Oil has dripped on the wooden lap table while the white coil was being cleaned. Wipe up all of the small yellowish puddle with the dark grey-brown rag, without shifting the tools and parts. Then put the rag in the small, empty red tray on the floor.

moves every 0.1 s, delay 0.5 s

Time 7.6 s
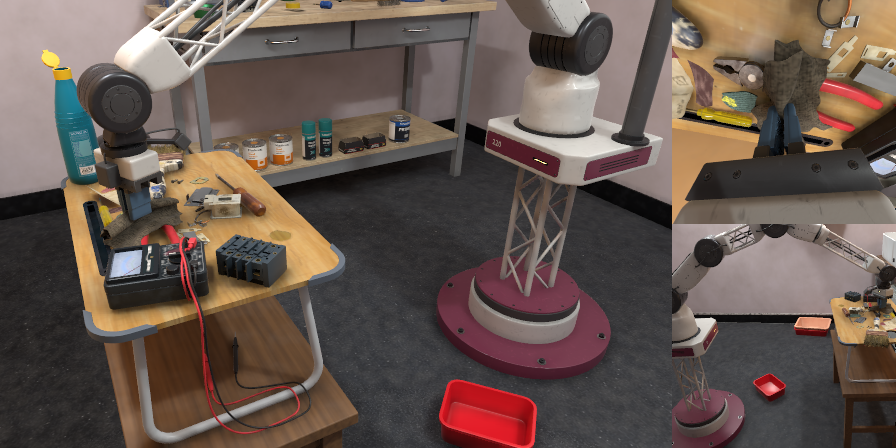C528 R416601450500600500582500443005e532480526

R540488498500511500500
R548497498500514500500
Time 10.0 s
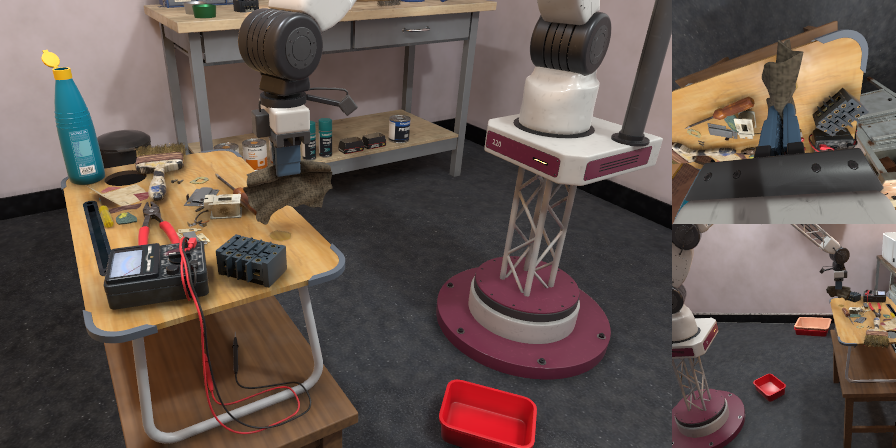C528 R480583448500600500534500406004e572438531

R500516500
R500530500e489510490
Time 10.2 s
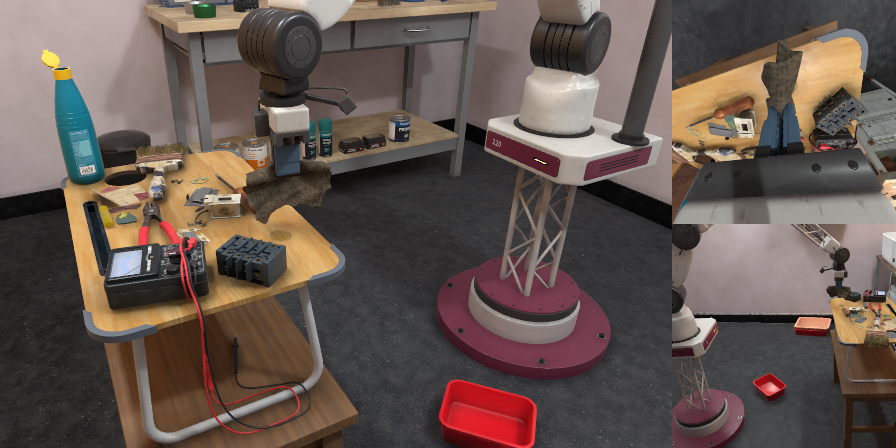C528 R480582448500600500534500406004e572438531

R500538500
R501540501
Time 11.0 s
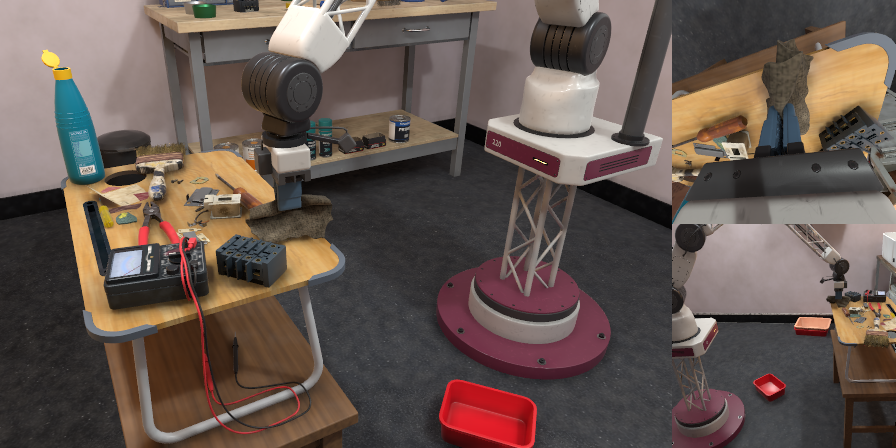C528 R480600448500600501534500406004e567444526

R487506508500500500500
R484505504
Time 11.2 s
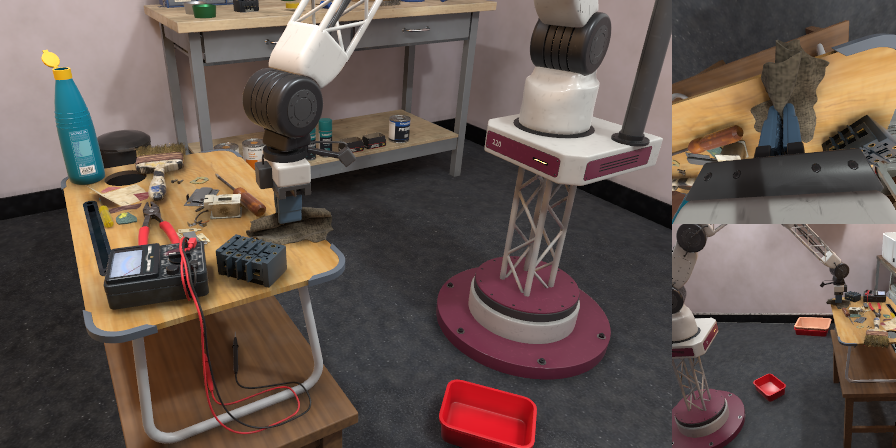C528 R480605448500600500534500406004e565447525

R484505498
R486505492
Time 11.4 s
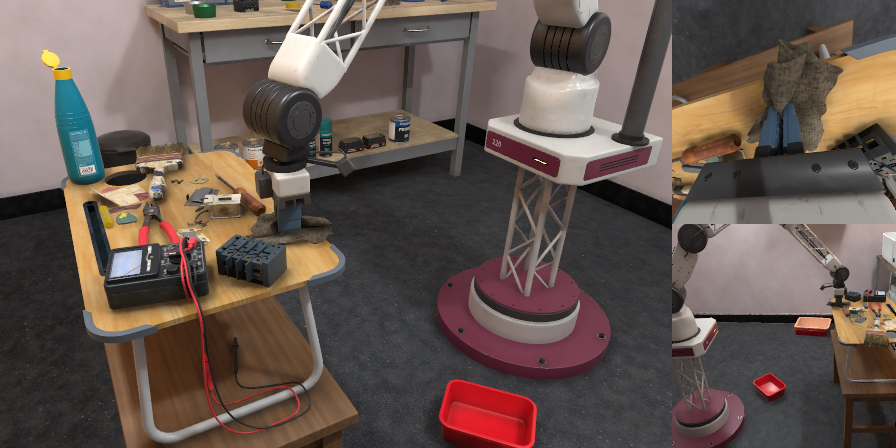C528 R479608449500600500534500406004e563450524

R491505487
R497505484
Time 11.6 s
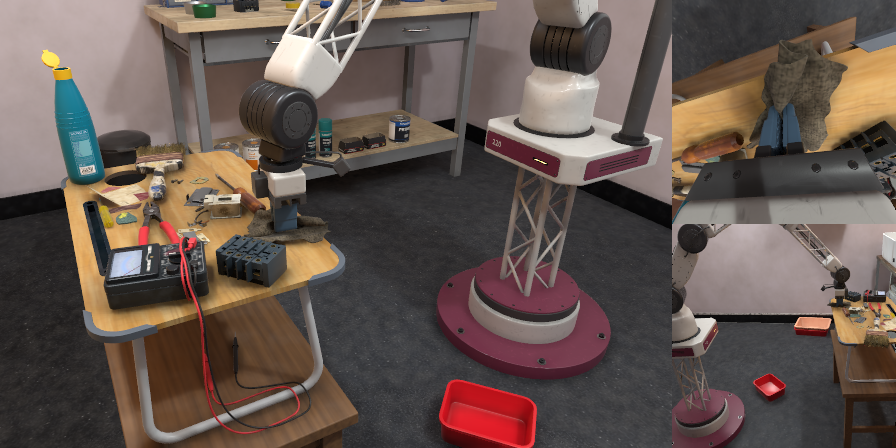C528 R477609450500600500534500406004e562450524

R503505483
R510505486
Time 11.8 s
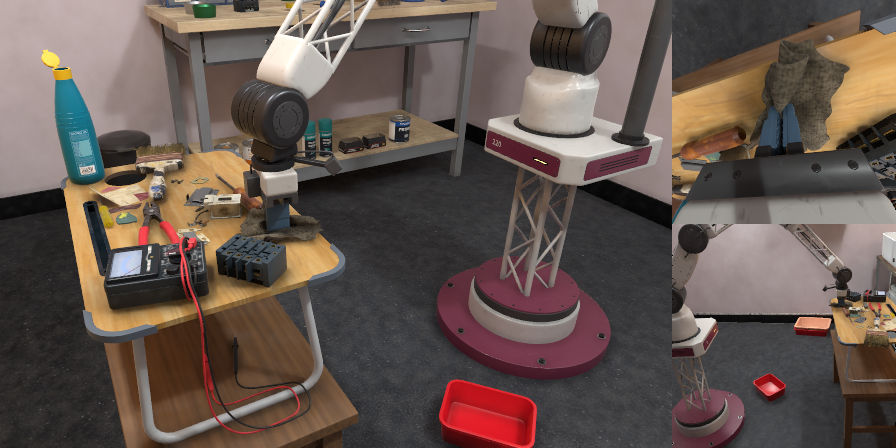C528 R474609450500600500534500406004e560451525

R515505489
R518505496
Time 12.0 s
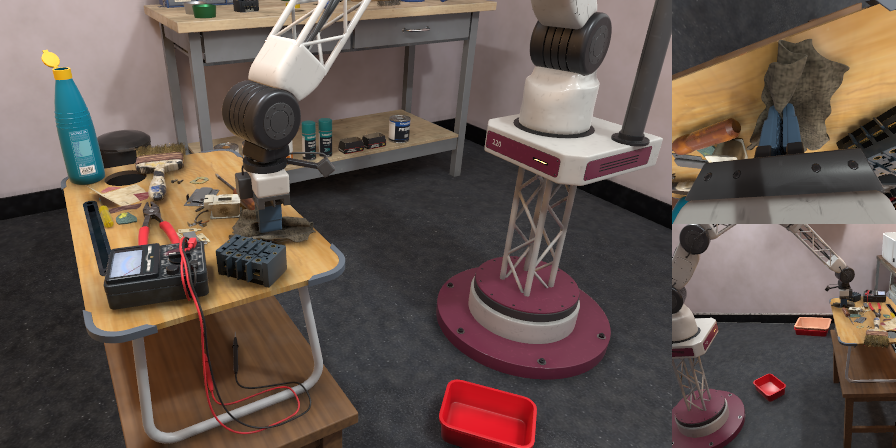C528 R471609448500600500534500406004e559453524

R518505503
R515505510
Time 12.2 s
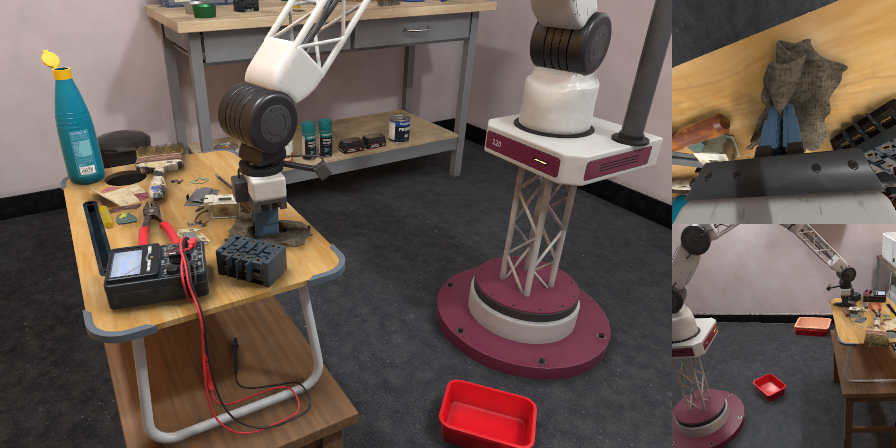C528 R470609445500600500534500406004e558455522

R511505514
R505505517
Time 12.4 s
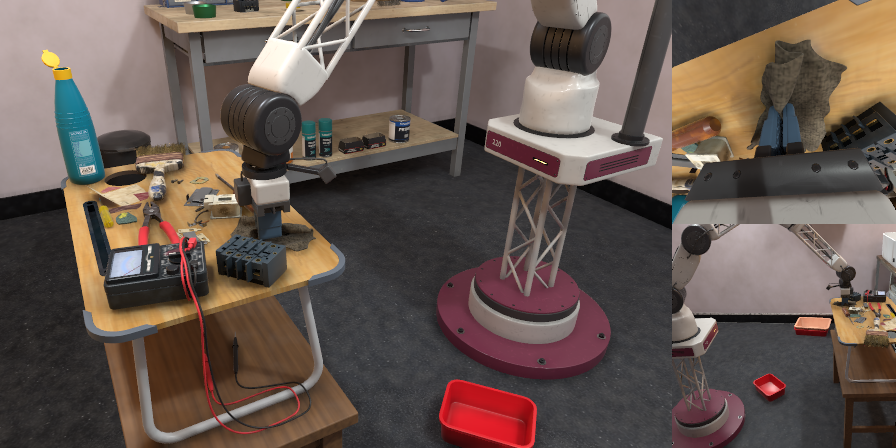C528 R473609442500600500534500406004e559455521

R498504517
R491504514
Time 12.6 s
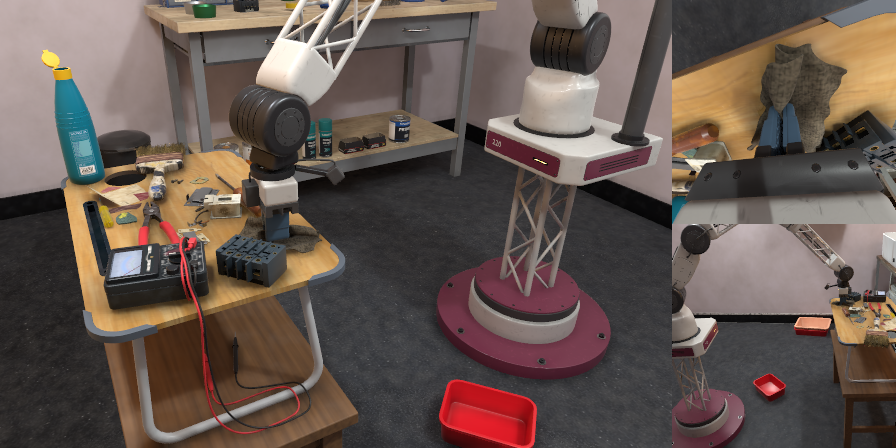C528 R476609442499600500534500406004e561454520

R486504510
R484503503
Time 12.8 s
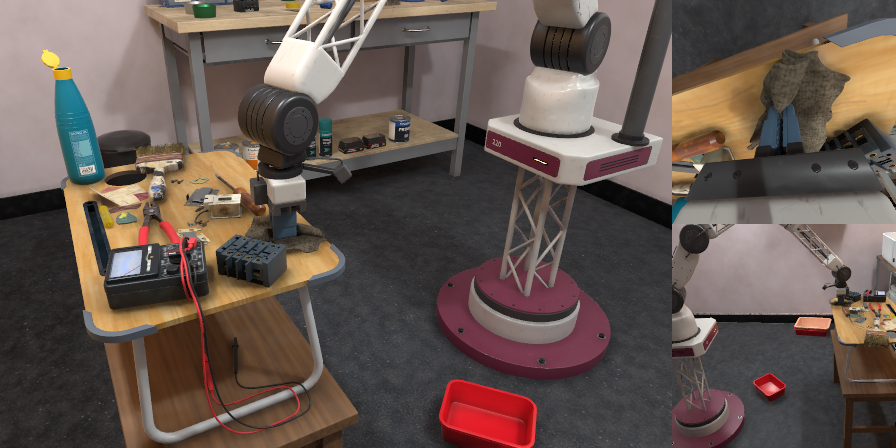C528 R478609444499600500534500406004e562452521

R485503495
R488503489
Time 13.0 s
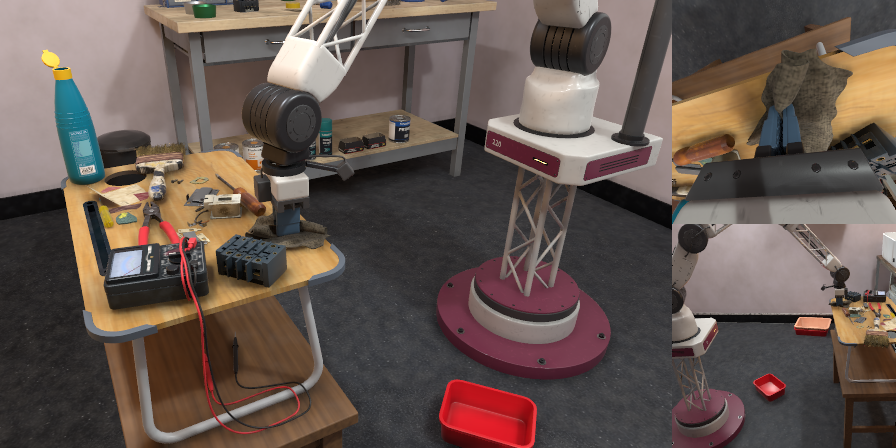C528 R479609447500600500534500406004e563451523

R493503485
R500503484
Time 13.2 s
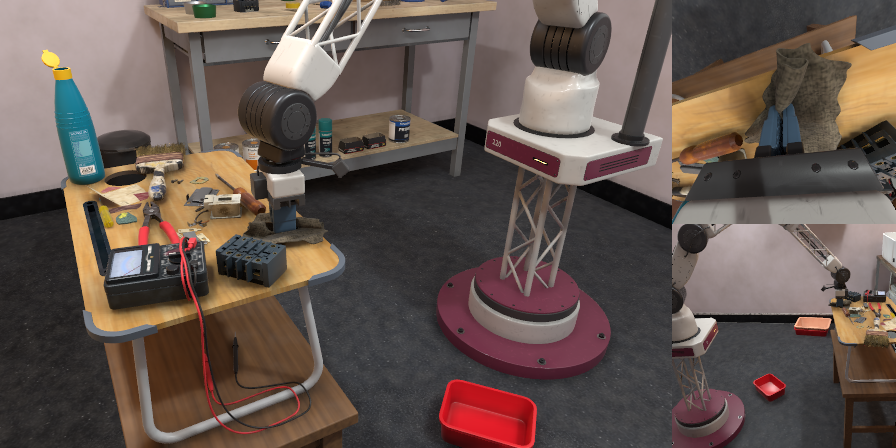C528 R477609450500600500534500406004e562451524

R507503485
R513503488
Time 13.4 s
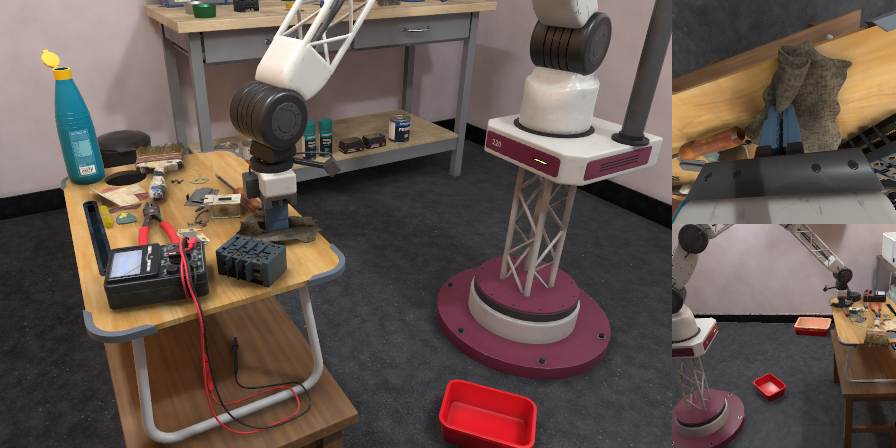C528 R473609450500600500534500406004e560452525

R517503494
R517503502
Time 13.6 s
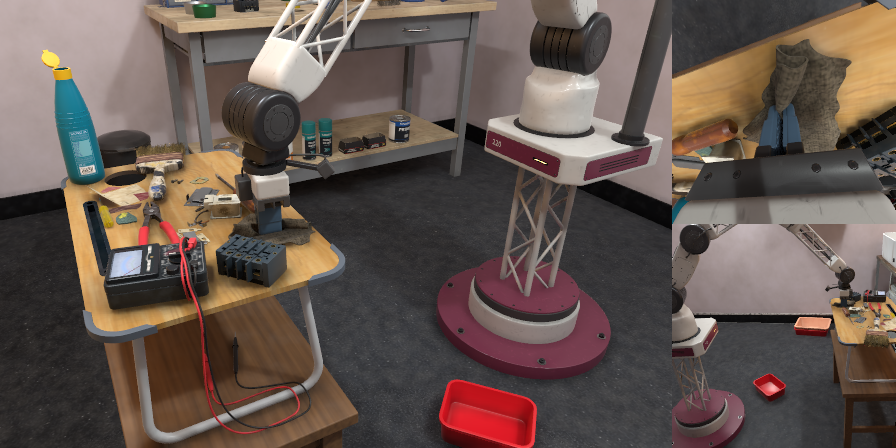C528 R471609448500600500534500406004e559454523

R515503508
R511503513
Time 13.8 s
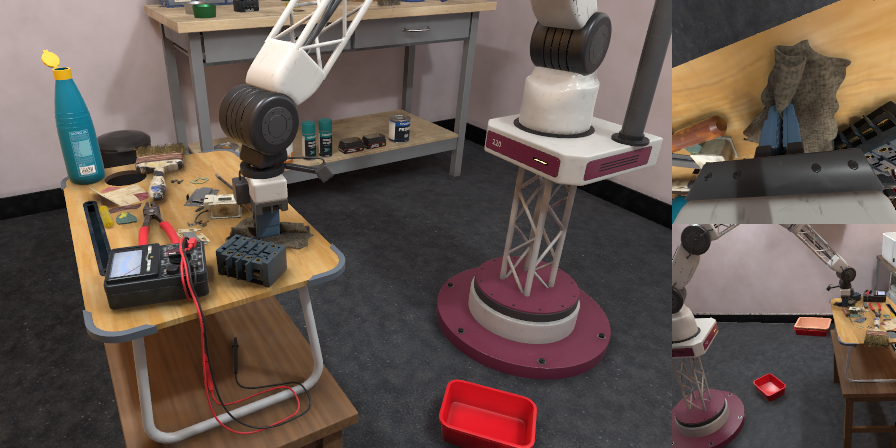C528 R471609444500600500534500406004e559455522

R505503517
R497503517
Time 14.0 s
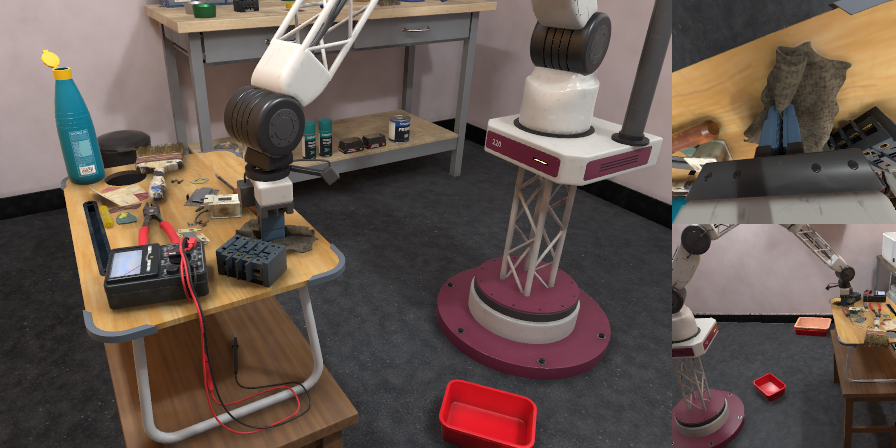C528 R474609442500600500534500406004e560455520

R490503513
R486503507
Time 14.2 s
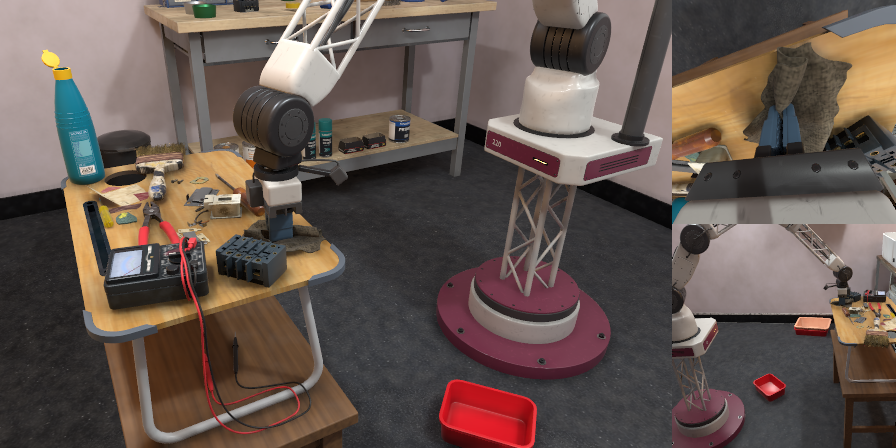C528 R477609443500600500534500406004e562454520

R484503501
R486503494
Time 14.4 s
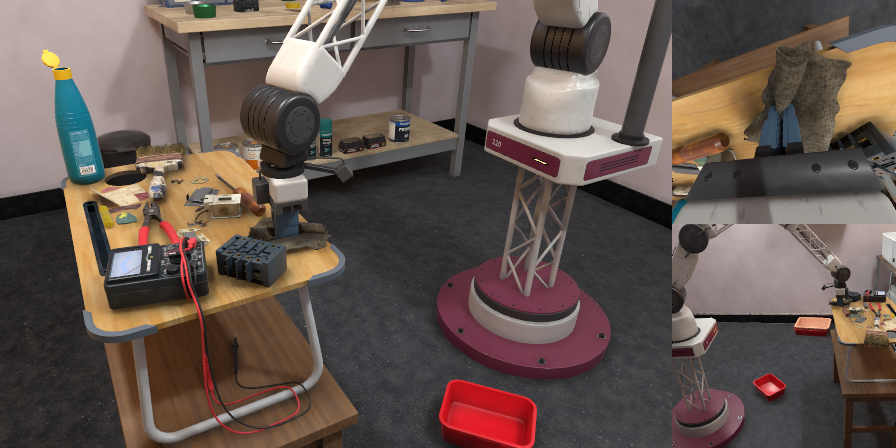C528 R479609446500600500534500406004e563452522

R490503488
R496503484
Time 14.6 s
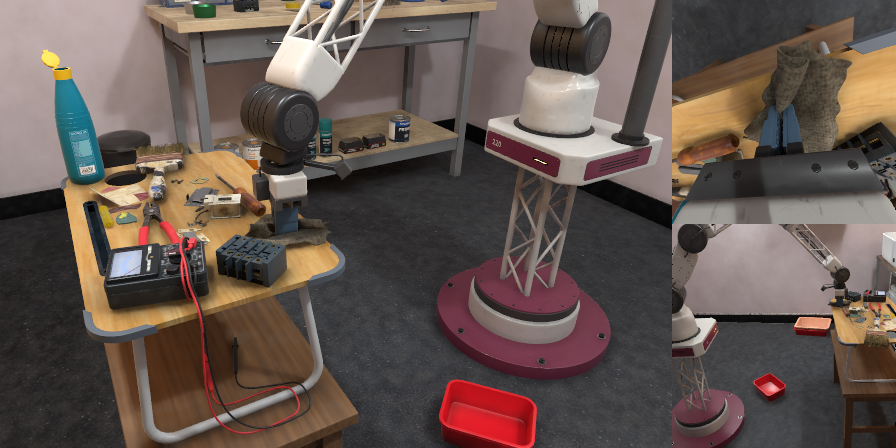C528 R478609449500600500534500406004e562451524

R503503483
R511503487
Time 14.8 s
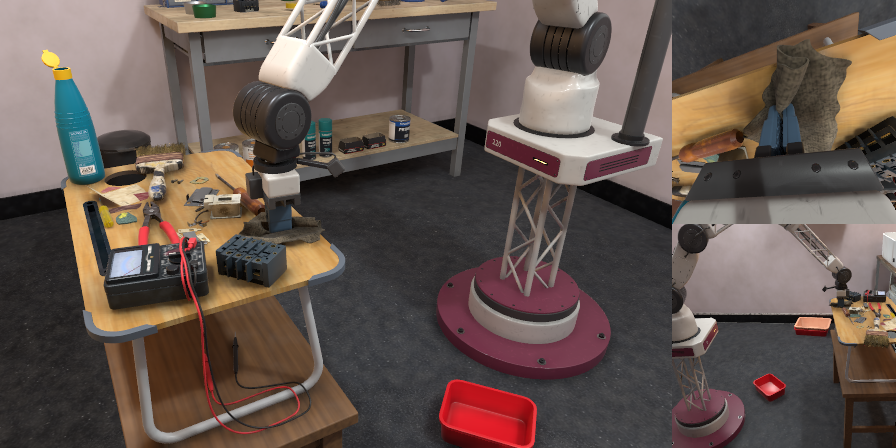C528 R475609450500600500534500406004e561452524

R516503492
R517503500
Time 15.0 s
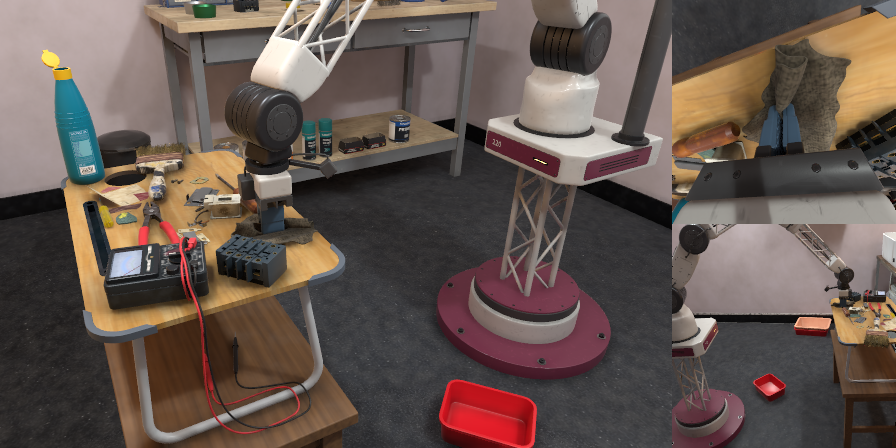C528 R472609448500600500534500406004e559453524

R515503507
R510503513
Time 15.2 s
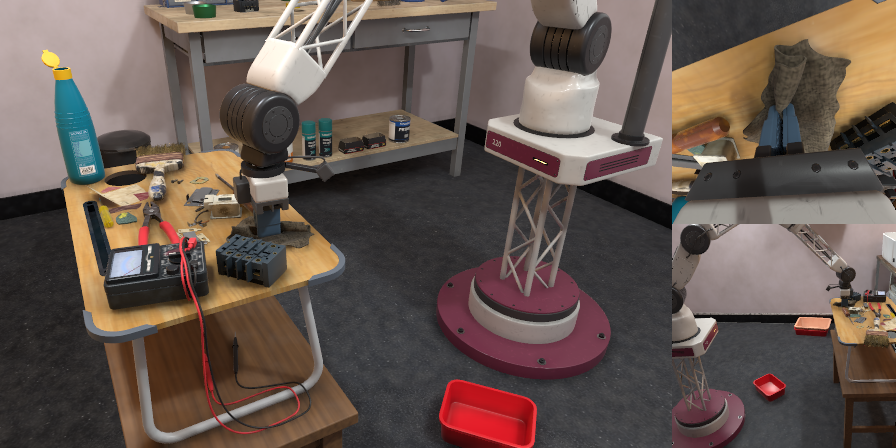C528 R471609445500600500534500406004e559455522

R504503516
R497503516
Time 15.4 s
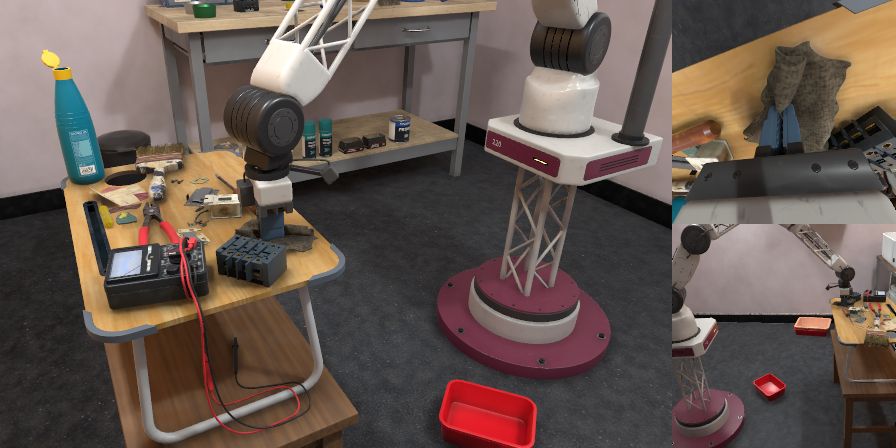C528 R474609443500600500534500406004e560455521

R491503513
R486503506
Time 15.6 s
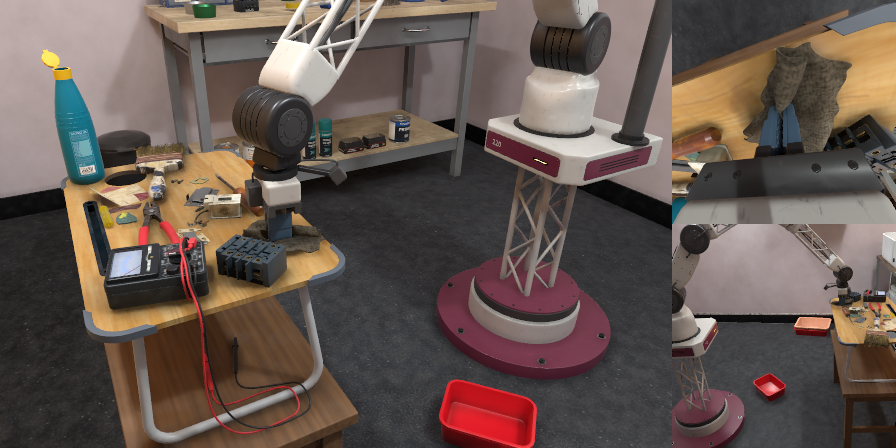C528 R477609443500600500534500406004e561454521

R484503499
R487503494
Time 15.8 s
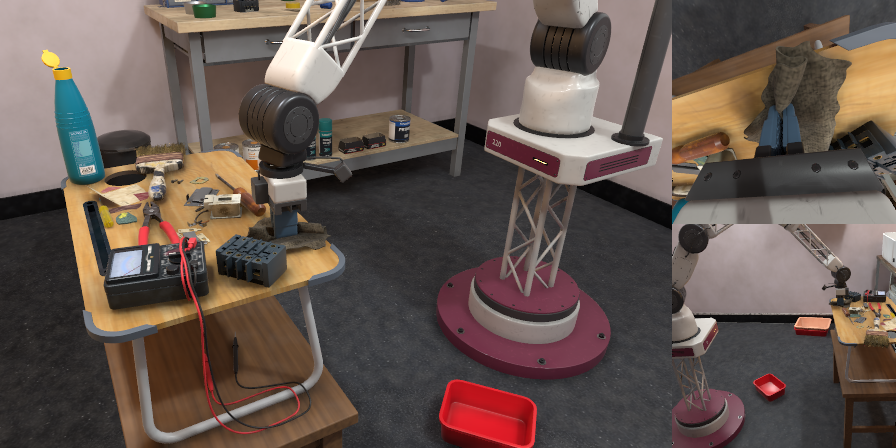C528 R478609446500600500534500406004e563452522

R492503491
R496503493
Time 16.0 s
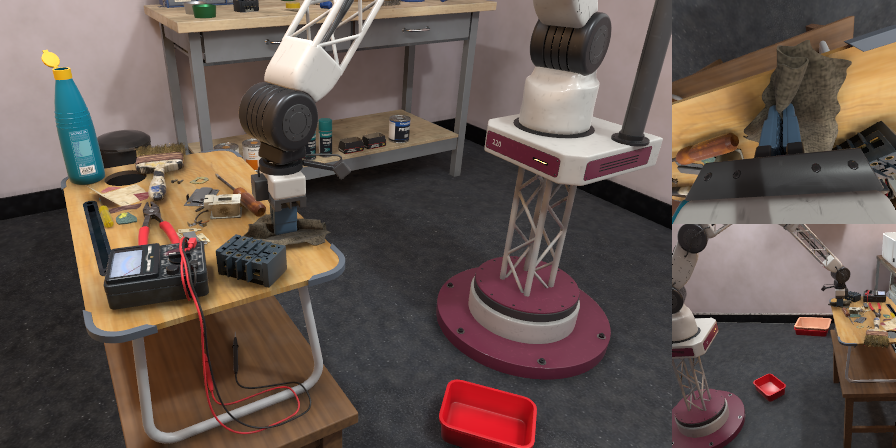C528 R477609449500600500534500406004e562451523

hold
R500503499
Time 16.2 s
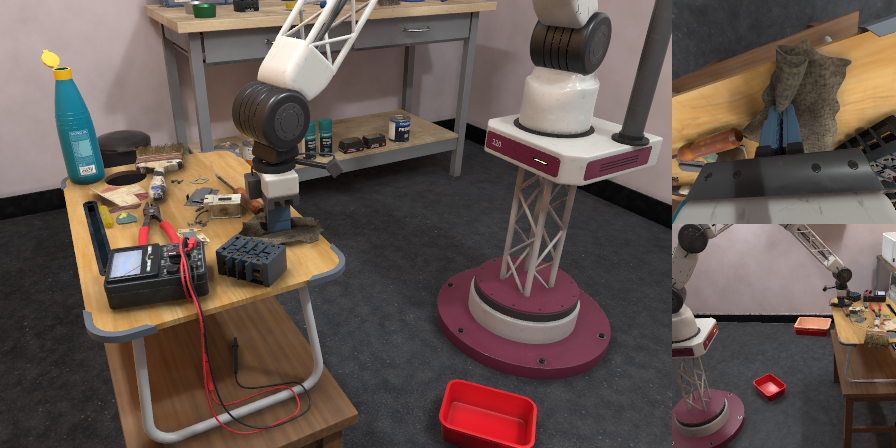C528 R474609449500600500534500406004e561452524

hold
R500503499
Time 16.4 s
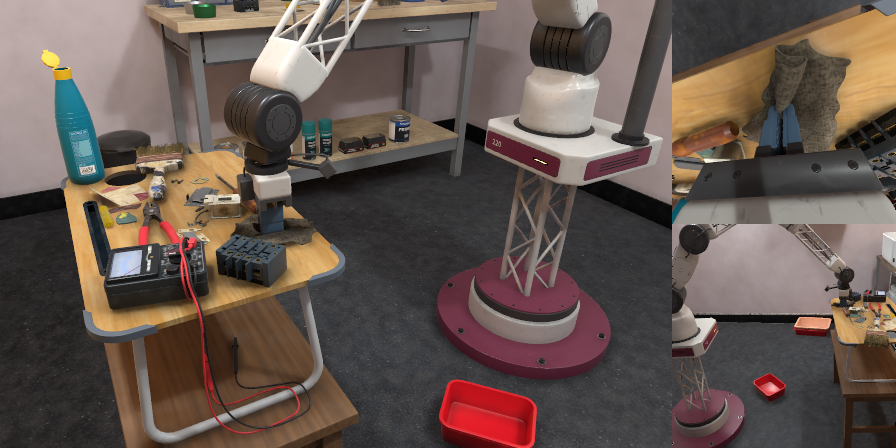C528 R472609448500600500534500406004e559454524

R501503495
R503503490
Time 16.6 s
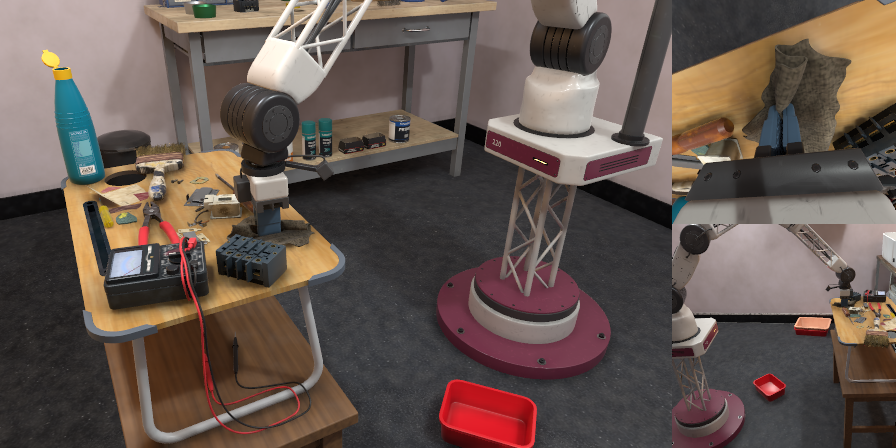C528 R471609447500600500534500406004e559454523

R508503488
R512503490
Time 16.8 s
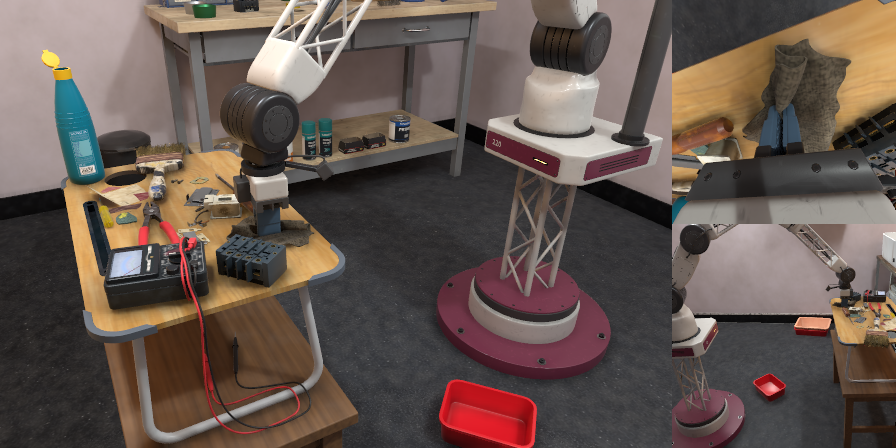C528 R471609447500600500534500406004e559455523

R515503495
R516503502
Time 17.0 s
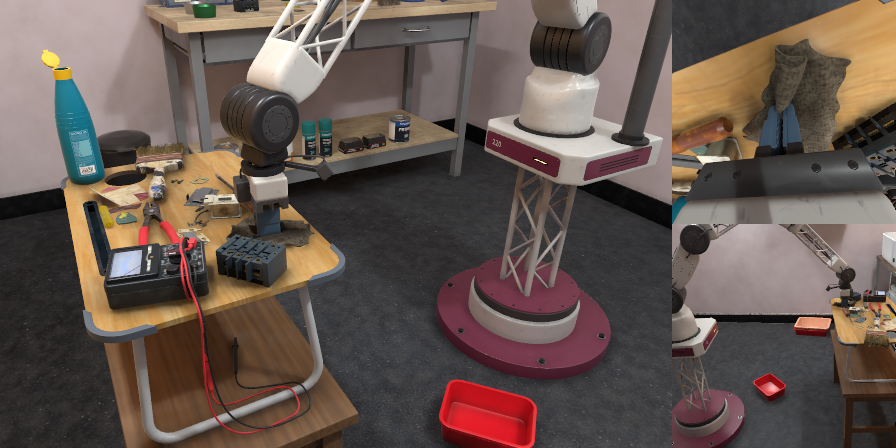C528 R471609447500600500534500406004e559455523

R513503509
R509502513
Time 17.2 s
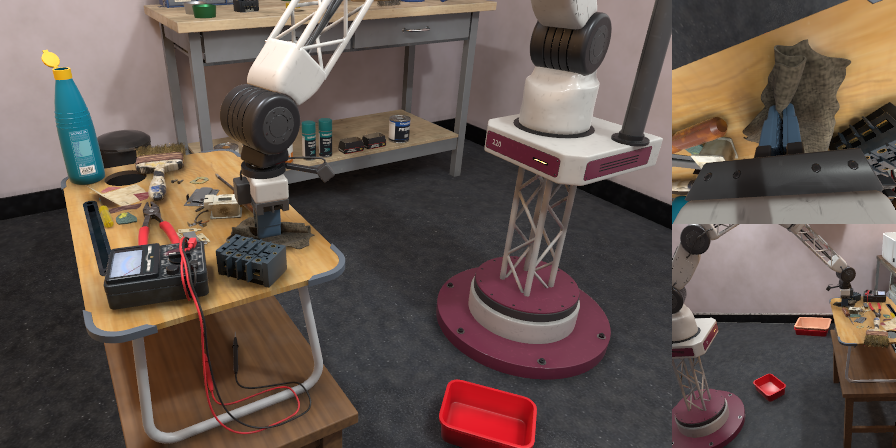C528 R472609444500600500534500406004e559455522

R505495511
R502486508
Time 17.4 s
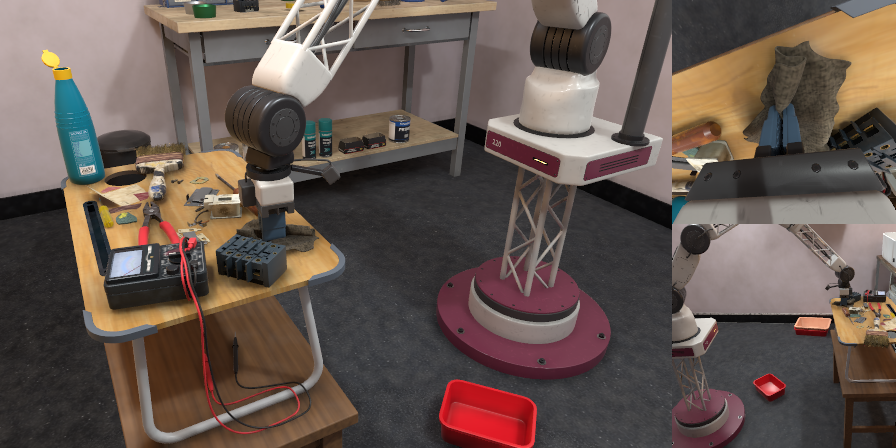C528 R474609443500600500534500406004e560455521

R500470504
R501458501
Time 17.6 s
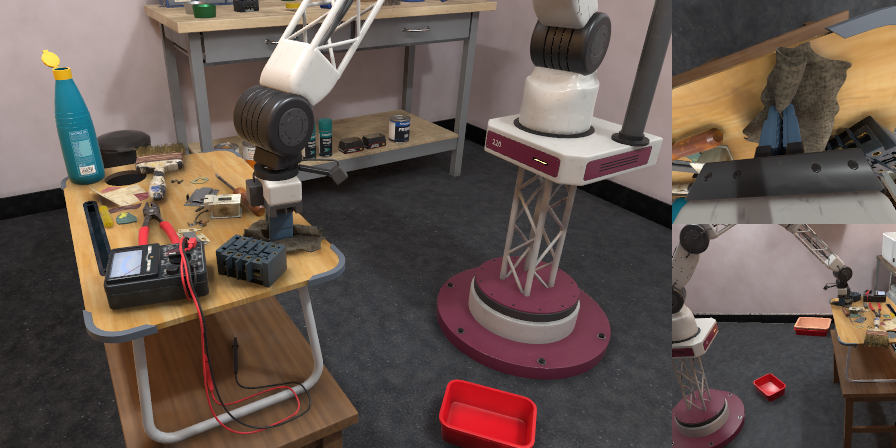C528 R477609443500600500534500406004e562454521

R508454503500501500500
R517458508500503500500
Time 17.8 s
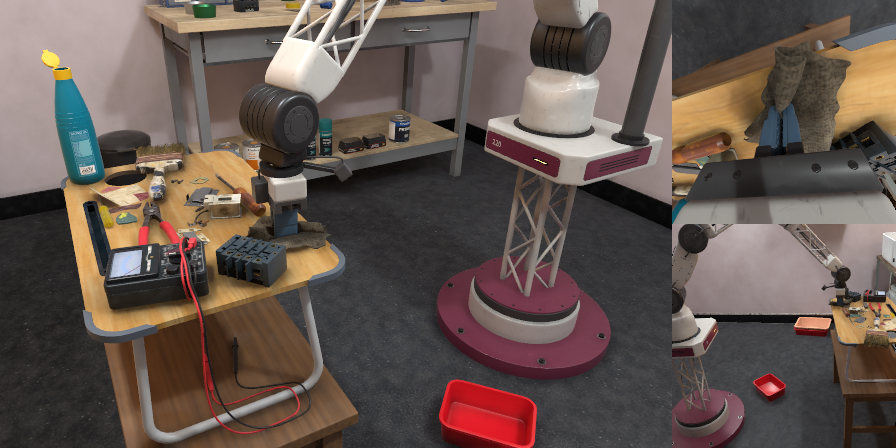C528 R479609446500600500534500406004e563452522

R530471514500508500500
R540486517500513500500
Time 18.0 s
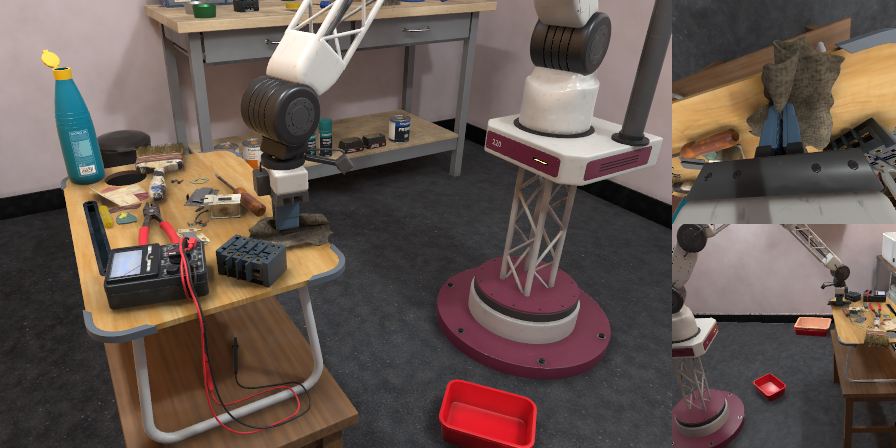C528 R479605447500600500534500406004e564450524

R546496520500515499500
R548499521500514499500
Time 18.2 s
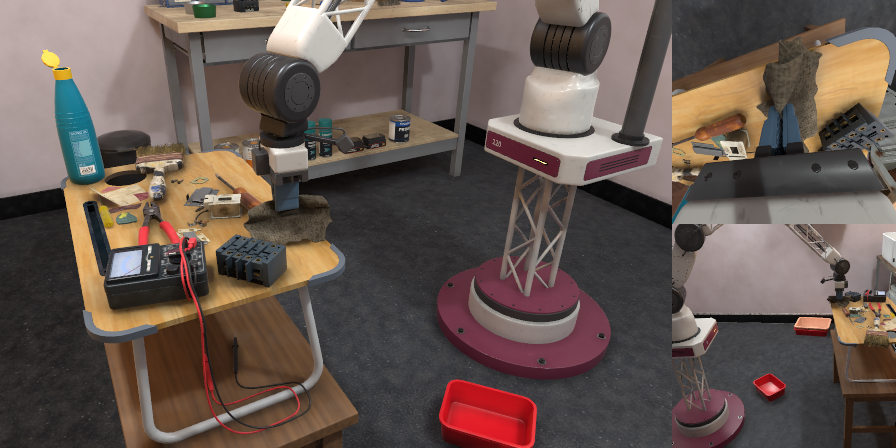C528 R479595448500600500534500406004e567445527

R544500520500512500500
R538500517501511500500
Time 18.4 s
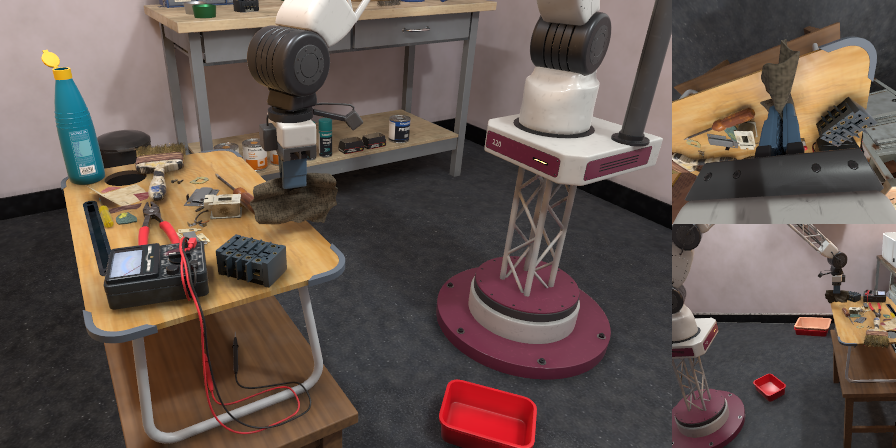C528 R484587450500600500531500405004e572439530

R528500512501508499500
R518500507500505499500
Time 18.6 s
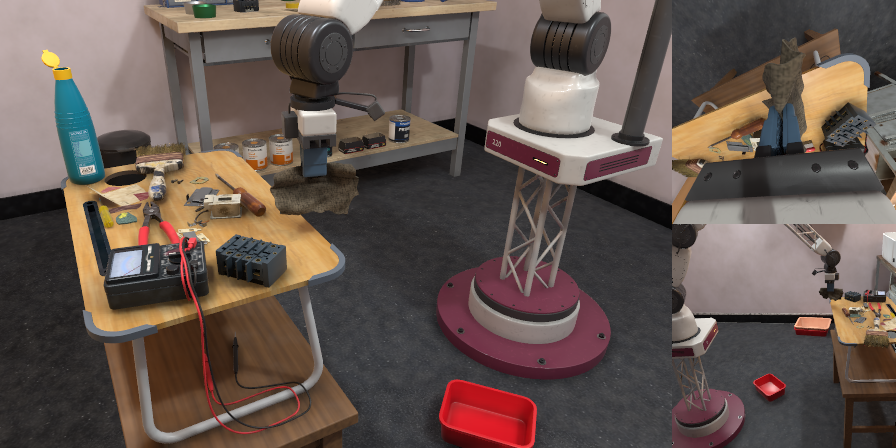C528 R493585454499600500521500402004e578433534

R508500503
R502500501500501500500
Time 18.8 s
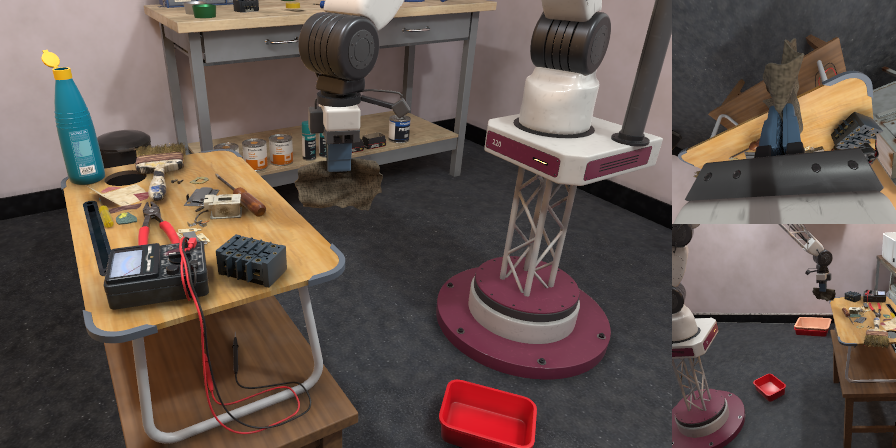C528 R504585458500600500511500401004e584428537

hold
hold
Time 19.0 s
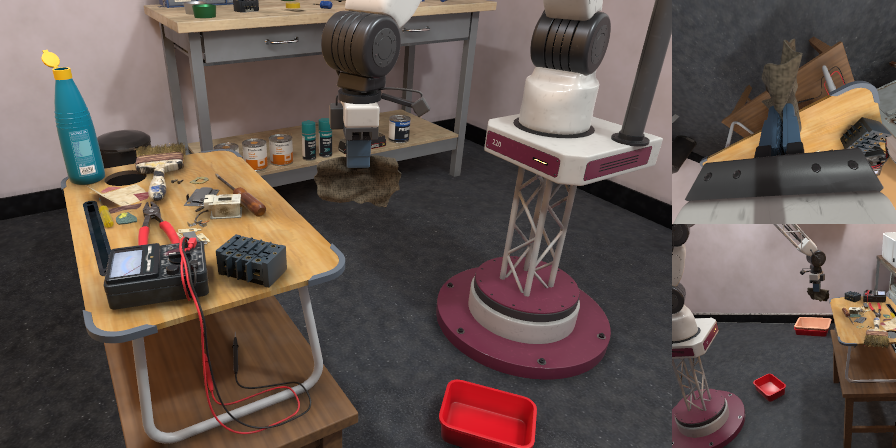C528 R511585462500600500503500400004e589425540

hold
hold
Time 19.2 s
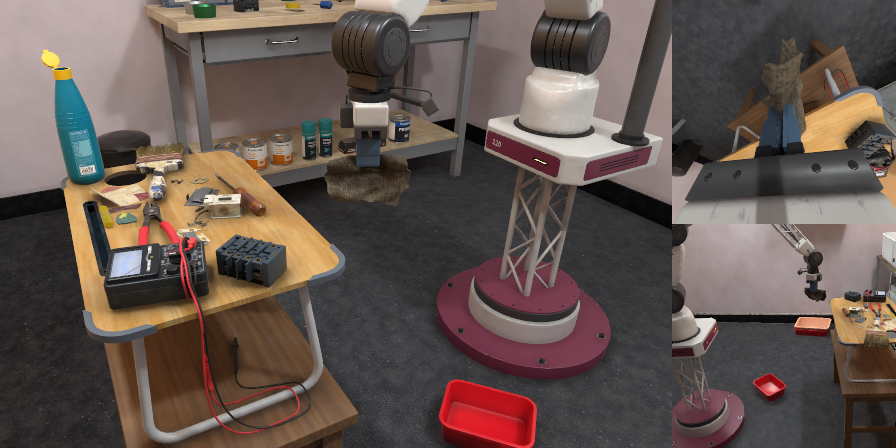C528 R514585463500600500500500400004e591424541

hold
hold
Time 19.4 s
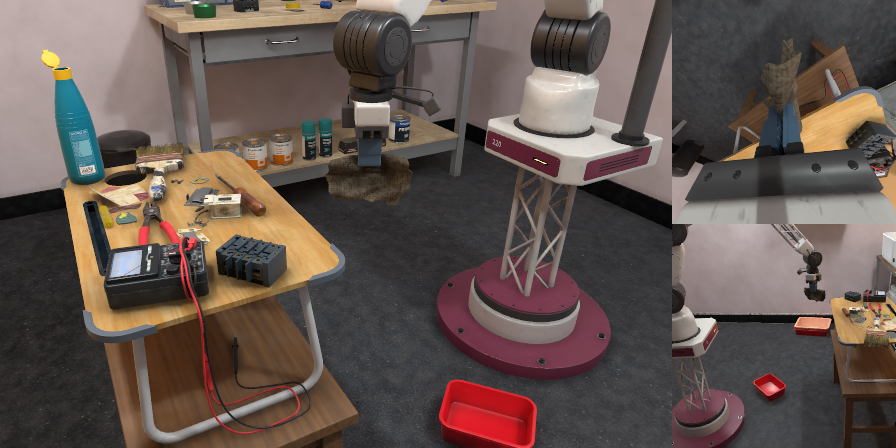C528 R515585463500600500500500400004e591423541

R503505501
R507512503500501500500
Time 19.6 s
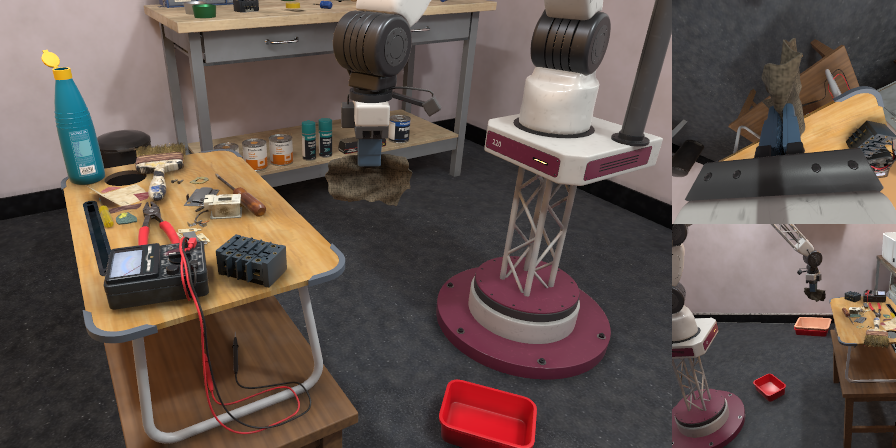C528 R515585463500600500500500400004e591423541

R514523505500502500500
R521533507500503500500
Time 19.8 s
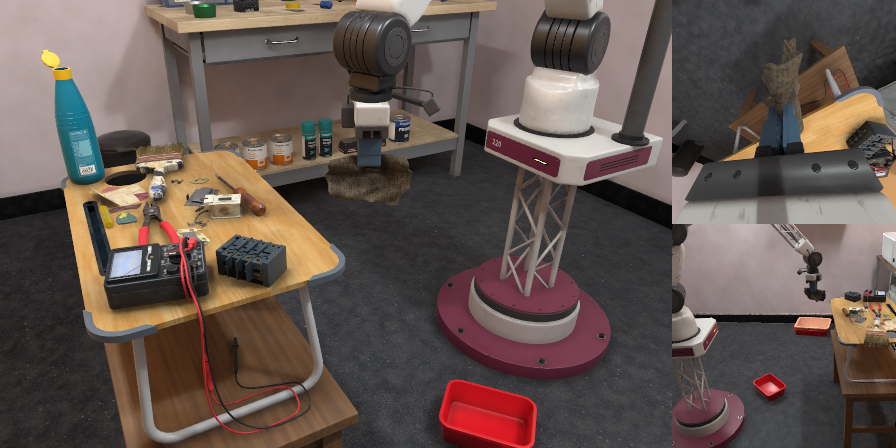C528 R514585463500600500500500400004e591423541

R526541508500504500500
R528543509500504500500
